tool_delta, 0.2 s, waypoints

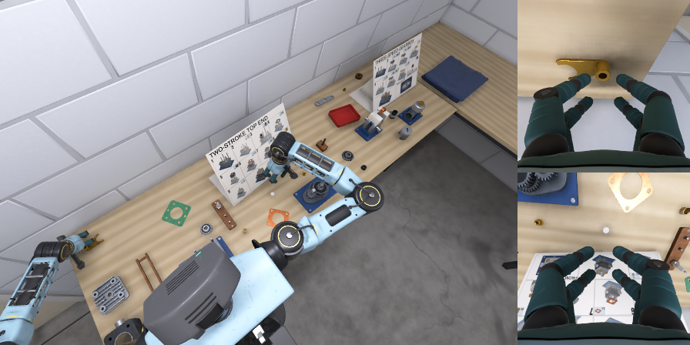R 108 886 455, 0 100 0, -75 0 -66, 23, tips 19 -20 131, 19 19 131, -19 20 131, -19 -20 131. L -674 1027 199, -25 92 30, -77 0 -64, 32, tips 18 24 131, 19 -24 131, -19 -24 131, -19 23 131. Base. Camera 1068, 4 88 46, 100 -4 0

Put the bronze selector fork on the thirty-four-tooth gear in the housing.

R500500500500500500501t500500500i500500500m500500500r500500500 L497501494500533498501i500500500m500500500r500500500 B500500500
